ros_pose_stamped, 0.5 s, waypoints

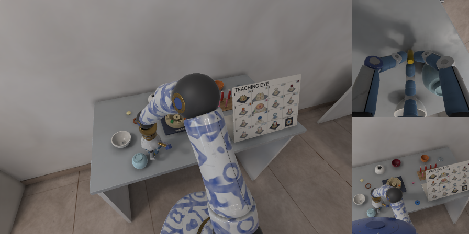R 439 228 37, 0 -1 -100, -51 86 -1, 14, tips 0 -15 146, 13 7 146, -13 7 146. Base. Head -4 47. Camera 20 146 744, 68 -5 -73, -7 -100 0
pose: {position: {x: 0.4390, y: 0.2283, z: 0.0372}, orientation: {x: 0.267, y: -0.964, z: 0.004, w: 0.001}}
gripper: {position: 0.0139}
thumb: {thumb_x: 0.0000, thumb_y: -0.0150, thumb_z: 0.1465}
index: {index_x: 0.0128, index_y: 0.0075, index_z: 0.1464}
middle: {middle_x: -0.0129, middle_y: 0.0075, middle_z: 0.1464}
base: {forward: 0.0000, left: 0.0000, turn_left: 0.000}
head: {pan: -0.067, tilt: 0.821}

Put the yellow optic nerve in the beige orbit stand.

gripper: {position: 0.0000}
thumb: {thumb_x: 0.0000, thumb_y: 0.0009, thumb_z: 0.1383}
index: {index_x: -0.0060, index_y: -0.0033, index_z: 0.1345}
middle: {middle_x: 0.0060, middle_y: -0.0033, middle_z: 0.1345}
